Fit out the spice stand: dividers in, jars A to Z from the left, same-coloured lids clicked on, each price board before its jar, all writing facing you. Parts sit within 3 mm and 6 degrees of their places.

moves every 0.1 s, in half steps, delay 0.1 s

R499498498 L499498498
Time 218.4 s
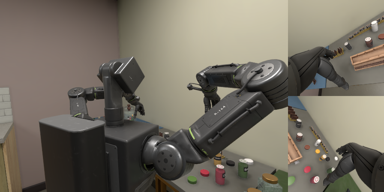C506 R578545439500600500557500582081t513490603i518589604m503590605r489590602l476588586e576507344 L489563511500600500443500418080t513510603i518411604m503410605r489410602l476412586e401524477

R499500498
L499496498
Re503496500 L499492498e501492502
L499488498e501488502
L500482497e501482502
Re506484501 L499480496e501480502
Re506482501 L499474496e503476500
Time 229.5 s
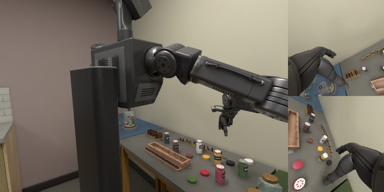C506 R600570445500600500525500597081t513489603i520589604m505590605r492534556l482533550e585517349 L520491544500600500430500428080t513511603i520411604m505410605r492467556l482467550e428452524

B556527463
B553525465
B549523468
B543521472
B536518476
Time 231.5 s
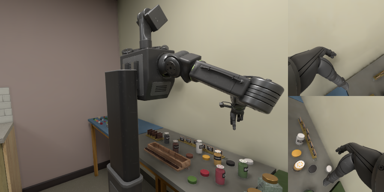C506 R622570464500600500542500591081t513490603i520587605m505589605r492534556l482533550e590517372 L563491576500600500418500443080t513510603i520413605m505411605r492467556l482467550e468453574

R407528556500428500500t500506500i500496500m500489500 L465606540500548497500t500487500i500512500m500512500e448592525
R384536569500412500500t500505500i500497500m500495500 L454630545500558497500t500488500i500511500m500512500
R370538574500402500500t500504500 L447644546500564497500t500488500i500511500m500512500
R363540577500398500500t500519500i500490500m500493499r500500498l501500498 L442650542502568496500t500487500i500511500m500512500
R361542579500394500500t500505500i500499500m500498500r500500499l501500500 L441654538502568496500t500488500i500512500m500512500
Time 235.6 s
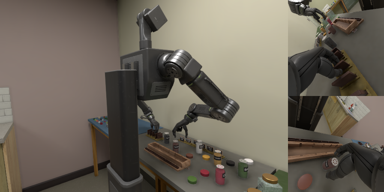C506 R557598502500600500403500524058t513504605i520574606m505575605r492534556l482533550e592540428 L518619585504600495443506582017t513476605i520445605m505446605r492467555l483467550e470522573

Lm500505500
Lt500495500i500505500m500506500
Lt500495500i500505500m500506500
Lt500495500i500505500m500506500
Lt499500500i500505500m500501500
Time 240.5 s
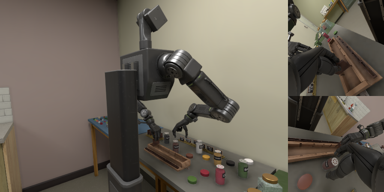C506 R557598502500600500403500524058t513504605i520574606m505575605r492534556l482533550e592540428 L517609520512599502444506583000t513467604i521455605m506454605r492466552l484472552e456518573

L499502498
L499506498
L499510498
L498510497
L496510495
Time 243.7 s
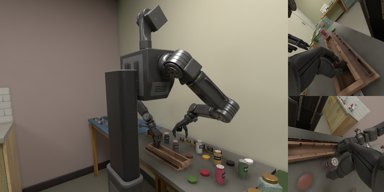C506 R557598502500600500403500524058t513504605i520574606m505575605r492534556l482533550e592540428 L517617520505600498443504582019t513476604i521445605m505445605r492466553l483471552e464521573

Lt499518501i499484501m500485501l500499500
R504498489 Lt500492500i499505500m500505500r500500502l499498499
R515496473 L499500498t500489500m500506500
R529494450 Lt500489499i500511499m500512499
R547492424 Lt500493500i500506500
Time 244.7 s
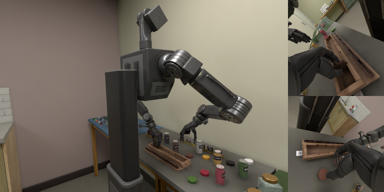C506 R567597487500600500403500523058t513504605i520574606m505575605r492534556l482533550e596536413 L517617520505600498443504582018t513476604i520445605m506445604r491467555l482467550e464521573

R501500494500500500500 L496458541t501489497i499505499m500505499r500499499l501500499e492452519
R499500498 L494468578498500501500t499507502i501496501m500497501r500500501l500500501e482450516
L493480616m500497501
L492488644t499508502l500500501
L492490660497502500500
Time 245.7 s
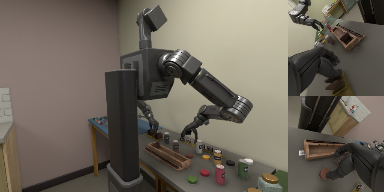C506 R568598486500600500403500523058t513504605i520574606m505575605r492534556l482533550e596536412 L515610566504600496443506582018t512476604i520446605m505445605r492466555l482467550e455512575

L492498650
L494508620500502500500
L494524578
L498540540
L498548514
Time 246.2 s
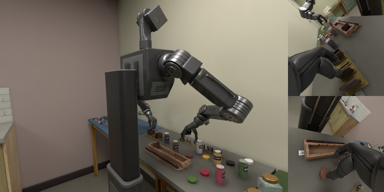C506 R568598486500600500403500523058t513504605i520574606m505575605r492534556l482533550e596536412 L513612592504600494444507582018t512476604i520446605m505445605r492466555l482467550e465518575

L500544503
hold
L499514496
hold
hold
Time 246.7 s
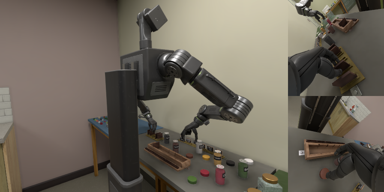C506 R568598486500600500403500523058t513504605i520574606m505575605r492534556l482533550e596536412 L513618593504600495444507583018t512476604i520446605m505445605r492466555l482467550e472525572

hold
Lt500498500i500501500m500502500
L499500498t500495500i500503500m500504500
Lm500505500
Lt500496500i500504500m500505500
Lt500496500i500504500m500505500
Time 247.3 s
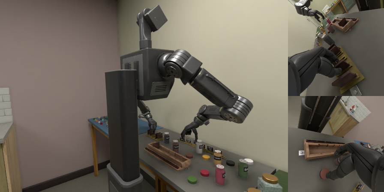C506 R568598486500600500403500523058t513504605i520574606m505575605r492534556l482533550e596536412 L513619593504600495444506583010t513472604i520448605m505449605r492466555l482467550e472525572

Lm500505500
Lt500496500i500504500m500505500
Lt500501500i500504500m500500499
Lm500499500
Lt500499499m500501499
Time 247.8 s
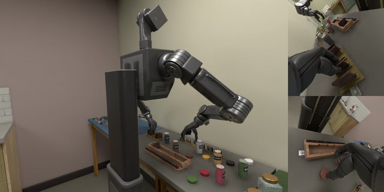C506 R568598486500600500403500523058t513504605i520574606m505575605r492534556l482533550e596536412 L513619593504600495444506583004t513470605i520453605m505453605r492466555l482467550e472525572

Lt502484495i498505498m499508497r500500499l500500499
Lt503471487i497510495m499514493r500500498l500500498
Lt505465480i496516492m498517490r500500497l501500498
Lm499517490l501500498
Lt505468481r500500498l501499498
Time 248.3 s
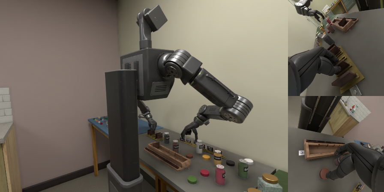C506 R568598486500600500403500523058t513504605i520574606m505575605r492534556l482533550e596536412 L513619593504600495444506583000t513467604i520454605m505454605r492467553l482467548e472525572

Lr500500498
Lr500500498l500500498
hold
Lr500500498l500500498
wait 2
Lt504469482r500500498l502502503
hold
Ll502502504
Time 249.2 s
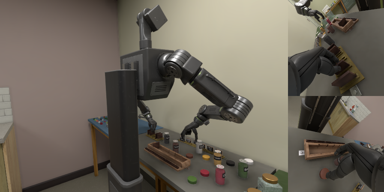C506 R568598486500600500403500523058t513504605i520574606m505575605r492534556l482533550e596536412 L513619593504600495444506583000t513466604i520454605m505454605r492467549l483468546e472525572

Ll501502503
Ll502502503
Ll502502503
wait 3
L500486497
L501472494
L501452484
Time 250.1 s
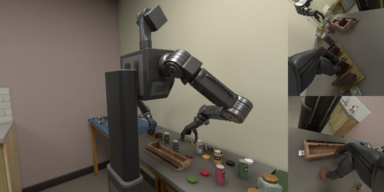C506 R568598486500600500403500523058t513504605i520574606m505575605r492534556l482533550e596536412 L513619593504600495444506583000t513466604i520454605m505454605r492467548l485471551e472525572

L502438466e444438523
L508432431502500499500
L511436396502500496500
L515446365
L517458348501500494500
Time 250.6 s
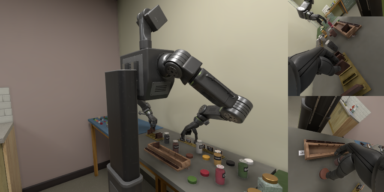C506 R568598486500600500403500523058t513504605i520574606m505575605r492534556l482533550e596536412 L514608585504600497444505583000t513466604i520454605m505454605r492467548l485471551e461513576

L520466341501500494500
L520472339501500494500
L521474340501500494500e491484502
L518474340501500494500
L520474341501500494500
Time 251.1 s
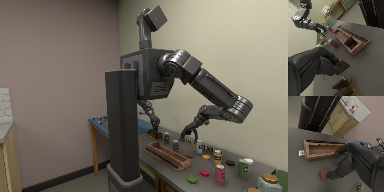C506 R568598486500600500403500523058t513504605i520574606m505575605r492534556l482533550e596536412 L518602556507600499444505583000t513466604i520454605m505454605r492467548l485471551e452507575

L520476341501500494500
L520480346501500494500
L518486353501500494500
L516500367501500494500
L515516385501498494500
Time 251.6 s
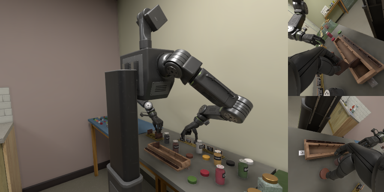C506 R568598486500600500403500523058t513504605i520574606m505575605r492534556l482533550e596536412 L522598526509600500445505583000t513466604i520454605m505454605r492467548l485471551e457510576

L512532410501498494500
L510546437
L505550464
L501548482
L498534491
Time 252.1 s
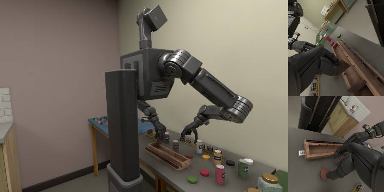C506 R568598486500600500403500523058t513504605i520574606m505575605r492534556l482533550e596536412 L524604509512599501444506583000t513466604i520454605m505454605r492467548l485471551e460523571

L499520496
hold
hold
hold
hold
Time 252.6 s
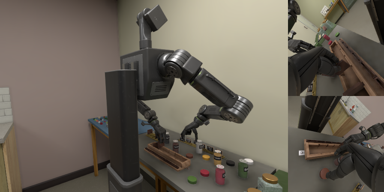C506 R568598486500600500403500523058t513504605i520574606m505575605r492534556l482533550e596536412 L524609509512599501444506583000t513466604i520454605m505454605r492467548l485471551e461526570

hold
L499500498
L497500500
hold
hold
L499500498
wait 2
L499500498502502499500
L500502497502504499500
L500504497
L500508497502504499500
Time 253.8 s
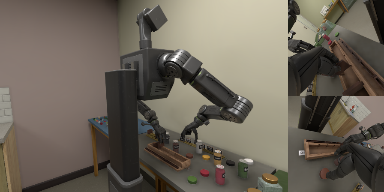C506 R568598486500600500403500523058t513504605i520574606m505575605r492534556l482533550e596536412 L524609509512599501445506583000t513466604i520454605m505454605r492467548l485471551e462526570

L499510498
L498510497
L495510496
L498512497498500504500
L499512498496500505500
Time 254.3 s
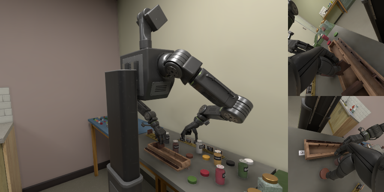C506 R568598486500600500403500523058t513504605i520574606m505575605r492534556l482533550e596536412 L524611509513599501446506584000t513466604i520454605m505454605r492467548l485471551e462527569

L503512500494500509500
L504512502493500510500
L504514502493500510500
L504514502494500509500
L504514502496500508500
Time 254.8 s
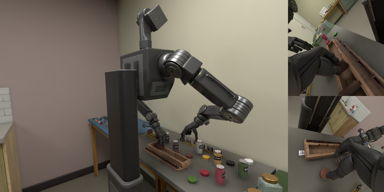C506 R568598486500600500403500523058t513504605i520574606m505575605r492534556l482533550e596536412 L524614509507600498446506584000t513466604i520454605m505454605r492467548l485471551e467527570

L503512500
L500512500
L499512498
L499510498
hold
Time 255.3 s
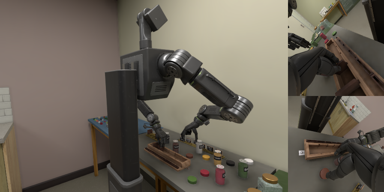C506 R568598486500600500403500523058t513504605i520574606m505575605r492534556l482533550e596536412 L525617509504600496446506584000t513466604i520454605m505454605r492467548l485471551e472527571

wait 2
L499502498t503477489i497512495m499512493l500500501
Lt501493498i499503499m500504499l500500501
Lt500501500i500499500m501500500l501500500
Lt500501500i501499500m501499500l501500500
Lt500501500i501498500m500498500
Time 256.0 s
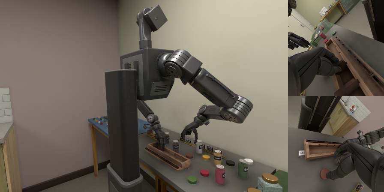C506 R568598486500600500403500523058t513504605i520574606m505575605r492534556l482533550e596536412 L525617509504600496446506584003t512468604i520452605m505453606r492467548l484472552e472527571

L499498498t500502500i500498500m500497500
L498480497t500504500i500496500m500496500
L498458497t500503499
L498428497t500503500i500498500r500500502l500499500
L499408498r500499504l499497498
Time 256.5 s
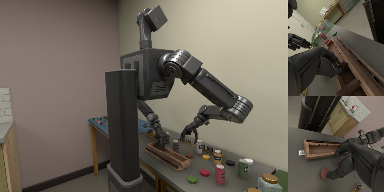C506 R568598486500600500403500523058t513504605i520574606m505575605r492534556l482533550e596536412 L525614509504600496446506584011t512472604i520448605m505449605r492467548l484472552e471526571

L500408497r500500504l499498499
L500424497r500501503
L498450497r500501503l500499500
L499474498l500499500
hold
